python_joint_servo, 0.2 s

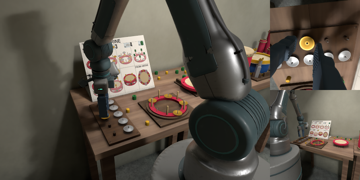R joints -29 25 121 -4 32 135, 437 219 56, 5 -1 -100, 98 -21 6, 41. Torso joints 45. Camera -230 273 491, 85 -23 -48, -27 -96 -1
arm.servo_j([-0.514, 0.433, 2.113, -0.068, 0.552, 2.351])
arm.gripper.move(0.041)
torso.move(0.045)

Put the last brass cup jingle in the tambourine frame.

arm.servo_j([-0.513, 0.460, 2.117, -0.072, 0.521, 2.354])
